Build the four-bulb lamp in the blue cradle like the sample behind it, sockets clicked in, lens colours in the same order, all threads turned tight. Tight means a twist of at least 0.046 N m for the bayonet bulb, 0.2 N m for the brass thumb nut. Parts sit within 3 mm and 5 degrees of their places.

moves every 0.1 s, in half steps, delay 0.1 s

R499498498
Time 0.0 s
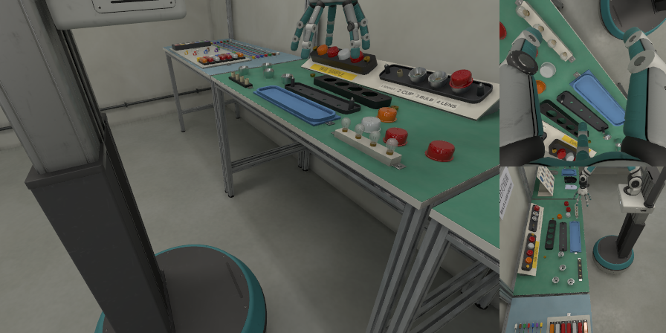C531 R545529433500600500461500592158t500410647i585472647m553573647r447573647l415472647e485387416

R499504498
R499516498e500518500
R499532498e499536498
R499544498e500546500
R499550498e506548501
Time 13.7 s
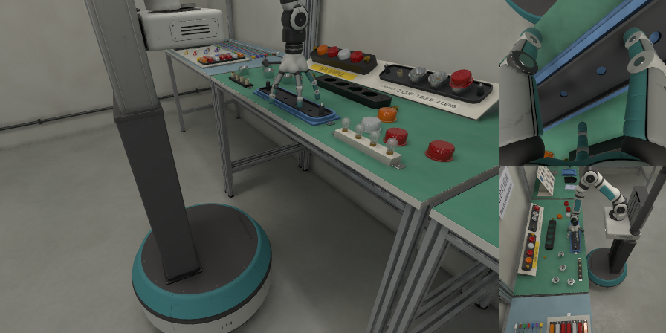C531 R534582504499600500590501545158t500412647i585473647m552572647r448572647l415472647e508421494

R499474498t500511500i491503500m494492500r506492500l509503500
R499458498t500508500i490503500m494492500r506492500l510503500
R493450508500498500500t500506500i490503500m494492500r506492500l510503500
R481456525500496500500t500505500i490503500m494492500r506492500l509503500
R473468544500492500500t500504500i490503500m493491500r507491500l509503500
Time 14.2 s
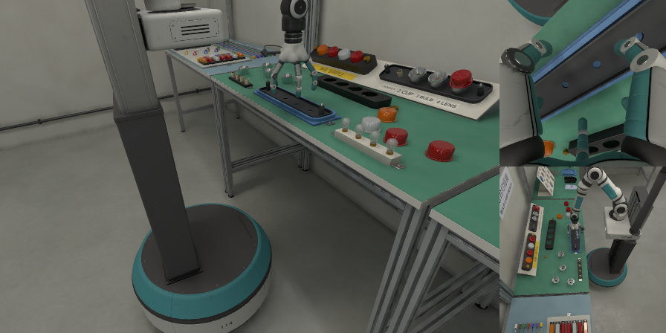C531 R532571506500600500589500546130t500427647i569478647m543559647r457559647l431477647e500413493

R466482557500488500500t500505500i490503500m493491500r507491500l509503500
R461492561500488500500t500506500i490503500m493491500r507491500l509503500
R459496562500488500500t500507500i490503500m493491500r506491500l510504500
R461498563501488502500t500508500i490503500m493491500r506491500l510504500
R461498563501488502500t500508500i489503500m493491500r507491500l510504500
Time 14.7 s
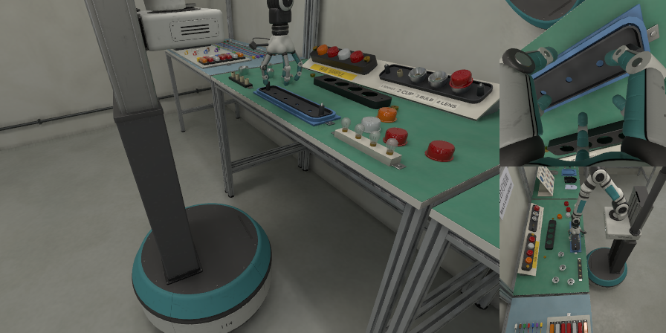C531 R522569524500600499583501556101t500437647i554482647m533545647r467546647l445482647e492411503

R459498562501488502500t500508500i489504500m493490500r507490500l510503500
R459498562503488500500t500508500i489504500m493490500r507490500l511503500
R461500563502488499500t500509500i489504500m493490500r507490500l511503500
R461500563500488500500t500510499i489504499m493490499r507490499l511504499
R461498563501488502500t500510499i489504499m493491499r507491499l511504499
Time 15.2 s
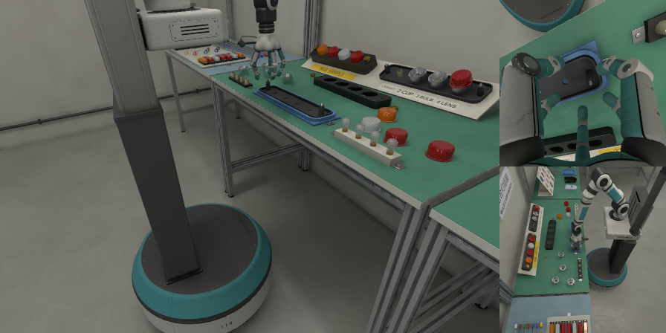C531 R511569542500600499576501565068t500450647i538488647m522531647r477531647l460487647e485413513

R459498562501488502500t500511500i489504500m497495500r506491500l511504500
R459498562503488500500t500511500i495501500m498496500r503496500l510503500
R461498563503488500500t500511500i495501500m498496500r503496500l505501500
R462498562500488500500t500511500l504501500
R462498562500488500500t500504498i491503497m495494497r505493497l508503497
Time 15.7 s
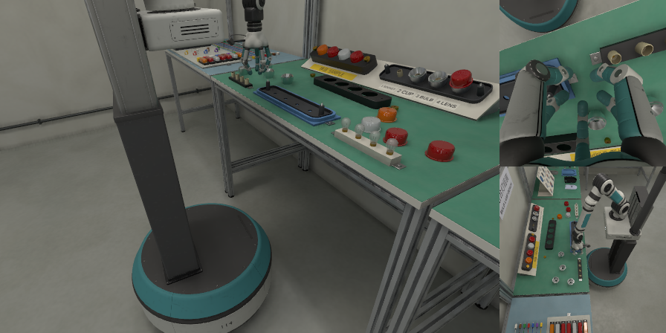C531 R500569560500600499568501573044t500468647i528491647m517523646r483523646l472491647e477415522

R461498563501488502500t500515493i475508487m485480488r515480488l525508487
R459498562501488502500t500502500i501500500m500501500r499501500l499500500
R459498562501488502500t500506498i493502497m496495497r504495497l507502497
R459498562502488499500t500495504i513496506m507510506r492511506l487496506
R459498562502488499500m505507504
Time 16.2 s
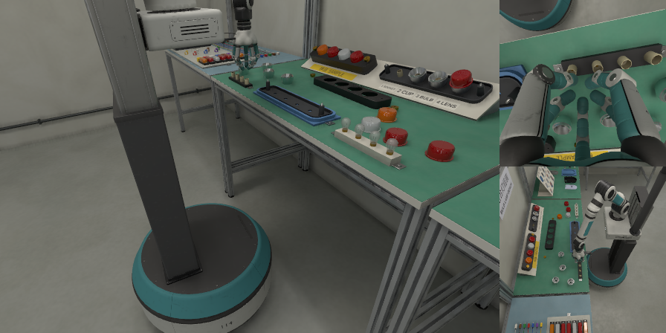C531 R489569578500600499559501581026t500476644i518494643m511516643r489515643l482494643e470419530

R461498563501488502500
R462498562501488502500
R462500562500488500500
R461508561500488500500
R463518557501488502500
